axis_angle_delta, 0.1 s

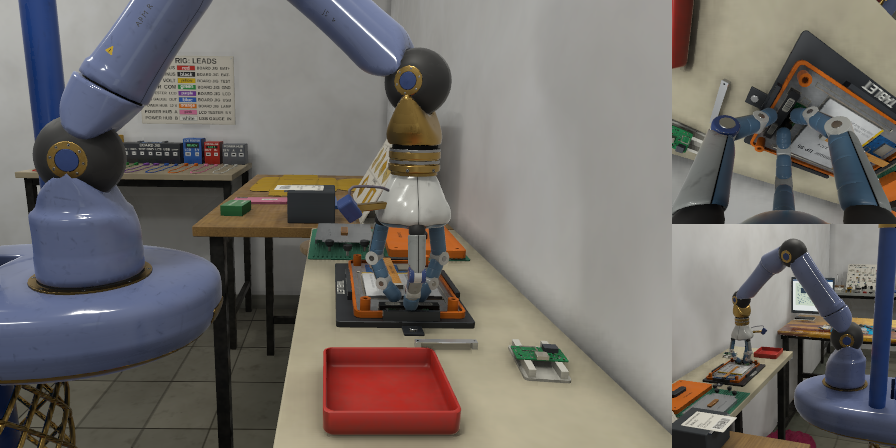R 497 -100 833, 1 0 -100, 0 100 0, 18, tips 0 -18 146, 15 9 147, -15 8 146. Base. Camera 398 -673 1047, 1 98 -22, 100 -1 1

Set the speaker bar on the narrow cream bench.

position: 0.0 0.0 -0.1; rotation: -0.98 -0.18 0.01 0.5; gripper: 1.8; thumb: 0.0 0.1 0.0; index: -0.1 -0.1 0.0; middle: 0.1 0.0 0.0
base: 0.0 0.0 0.0
